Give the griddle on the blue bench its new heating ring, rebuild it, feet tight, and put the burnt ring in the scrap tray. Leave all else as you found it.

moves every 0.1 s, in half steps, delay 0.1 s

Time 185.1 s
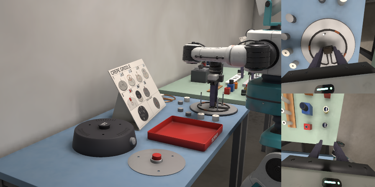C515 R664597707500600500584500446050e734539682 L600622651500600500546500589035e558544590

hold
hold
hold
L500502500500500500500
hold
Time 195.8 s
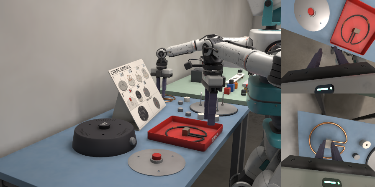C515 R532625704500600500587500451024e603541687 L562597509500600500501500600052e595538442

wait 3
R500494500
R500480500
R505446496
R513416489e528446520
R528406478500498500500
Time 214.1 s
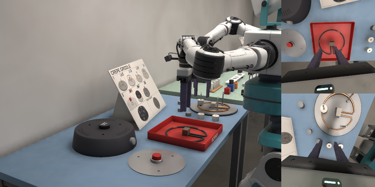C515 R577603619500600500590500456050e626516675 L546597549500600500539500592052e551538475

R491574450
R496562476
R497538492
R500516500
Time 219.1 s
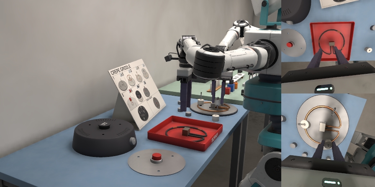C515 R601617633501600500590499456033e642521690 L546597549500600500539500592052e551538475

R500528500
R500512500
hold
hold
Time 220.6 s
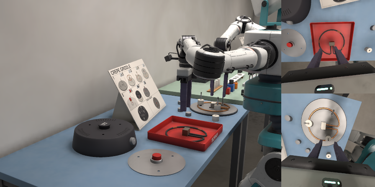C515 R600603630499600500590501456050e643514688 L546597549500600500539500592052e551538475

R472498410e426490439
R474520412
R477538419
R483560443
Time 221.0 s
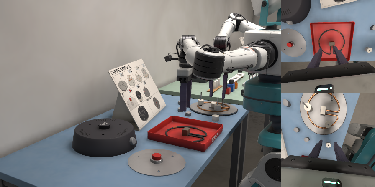C515 R595602611500600501590500456050e627512675 L546597549500600500539500592052e551538475

R489572468
R496560489
R499538498
R500518500
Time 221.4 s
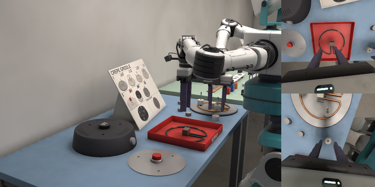C515 R592615603500600501590500456050e618519667 L546597549500600500539500592052e551538475

hold
hold
hold
R500522500
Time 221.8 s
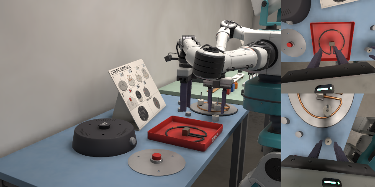C515 R592618603500600500590500456050e617521667 L546597549500600500539500592052e551538475

R500542500
R500542500
R500528500500500500460
R500516500500500500460
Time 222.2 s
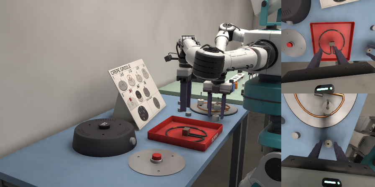C515 R592625603500600500590500456050e616524666 L546597549500600500539500592052e551538475

R498508501500500500460
hold
R500500500500500500467
hold
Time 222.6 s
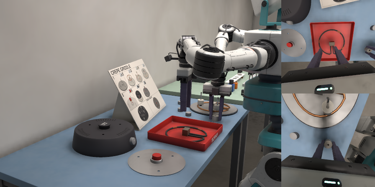C515 R592627603500600500590500456033e615526666 L546597549500600500539500592052e551538475

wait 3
R500492500
R501480502
R502448506
R506418513
R513408527e543442532
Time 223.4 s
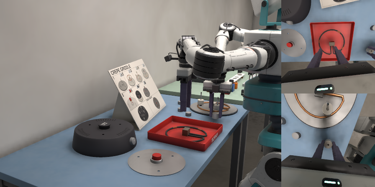C515 R592621603500600500590500456033e617523667 L546597549500600500539500592052e551538475

R520412546e557446544
R526428565e571460558
R532446580e579476564
R537466589e588488567
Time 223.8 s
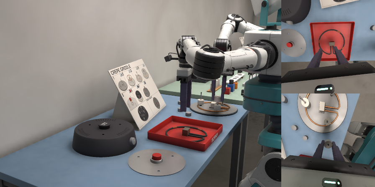C515 R596603613499600500590500456033e629512677 L546597549500600500539500592052e551538475

R539482595e593500563
R539492596e596510558
R540498598e600516552
R540502598e601518542
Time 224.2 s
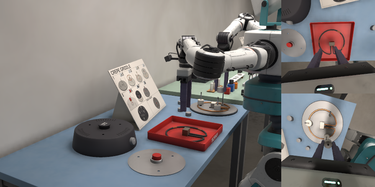C515 R604597633500600500590500456033e650512691 L546597549500600500539500592052e551538475

R539504596e600520533
R538508593
R535514585
R522524552
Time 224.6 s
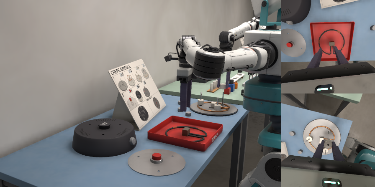C515 R613598654500600500590500456033e672517698 L546597549500600500539500592052e551538475

R506528519
R499520503
R499508498500500500500
hold
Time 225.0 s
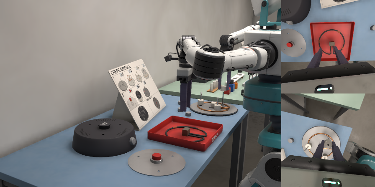C515 R615603661500600500590500456033e678521700 L546597549500600500539500592052e551538475

hold
hold
hold
R499504498
R499510498
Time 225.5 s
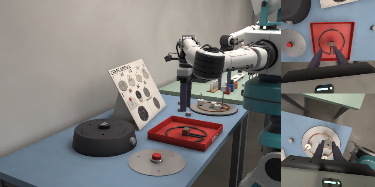C515 R616603660500600500590500456033e678521700 L546597549500600500539500592052e551538475

R499516498
hold
R500504500
hold
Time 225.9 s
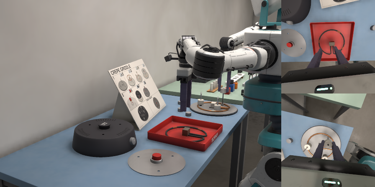C515 R615606660500600500590500456033e677522700 L546597549500600500539500592052e551538475

hold
R500542500
R500578500e480528505
R500576500e482524504
R500554500501500502517
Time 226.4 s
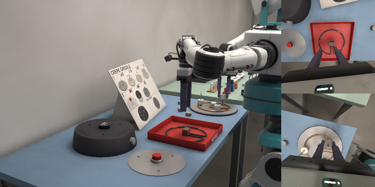C515 R615616660501600500590499456033e675525701 L546597549500600500539500592052e551538475

R500530500
R500512500
hold
hold
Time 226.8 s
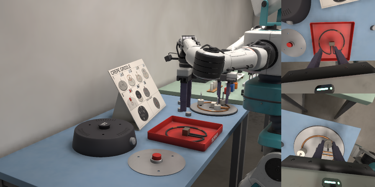C515 R615622660500600500590500456041e673528701 L546597549500600500539500592052e551538475

R500500500
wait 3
R500472500 L485494474500500500510
R500440500 L469490445500502500500
R499418498 L457490424
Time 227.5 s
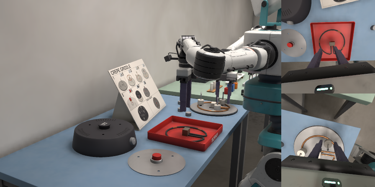C515 R615620660500600500590500456050e674528701 L545596547500600499539501592052e552538473

R503414503 L450494416500502500500
R520420529 L449498412
R540432556499500498500e583488495 L449498412498504501500
R556454578 L449500412e549504475
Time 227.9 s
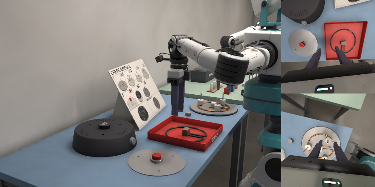C515 R617602663499600501590501456050e681522700 L535595529501600500541499591062e566539462

R563474591 L449504412499502503500e542506481
R566488594 L449512414499502503500e537506483
R566496596 L450522416498502501500e526502489
R568502595 L452538421498502501500e519504494
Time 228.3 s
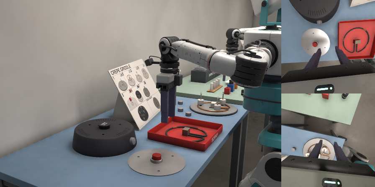C515 R630595681499600500590501456050e704527697 L524596510500600500543500590062e576540457

R567502598 L457554430498504501500
R567502598 L470570449
R566506596 L481580470499502503500
R561512587 L492564488
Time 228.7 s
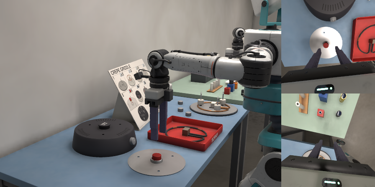C515 R644595701499600499590501456050e719536692 L515607495501600500545499589062e579540456

R552514573 L497538497
R533510546 L499516503
hold
hold
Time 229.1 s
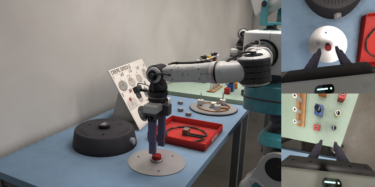C515 R655597716499600499590500456050e724539688 L514617494500600500545500589062e579539456

L500500500
L500504500
L498526501
L496548501
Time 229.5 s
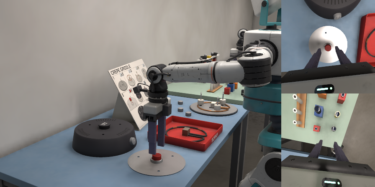C515 R655597716500600500590500456050e724539688 L514617494500600500545500589062e579539456

L498548501
L500534500500500500460
L500518500500500500460
L500508500500500500460
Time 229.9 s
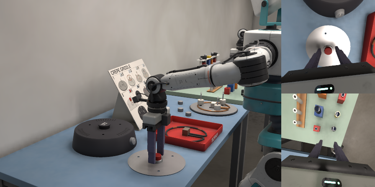C515 R655597716500600500590500456050e724539688 L514626494500600500545500589062e576539457

L500504500
L500502500500500500460
L500500500500500500490
L500500500500500500490
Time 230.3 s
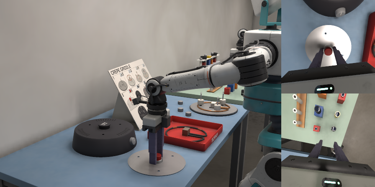C515 R655597716500600500590500456050e724539688 L514627494500600500545500589043e576539457

L500500500500500500490
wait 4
L500462500e511506496
L501422504e516508492
L512402523
L526406544
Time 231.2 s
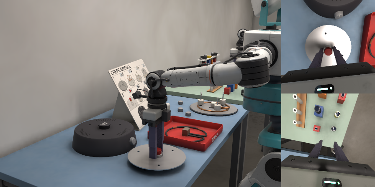C515 R655597716500600500590500456050e724539688 L514619494500600500545500589043e578540457

L536426568
L546448586
L552464596
L555474600
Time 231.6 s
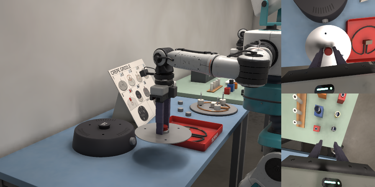C515 R655597716500600500590500456050e724539688 L521603508499600499545501589043e576540457

L555482600
L558486601
L556490601
L556494601
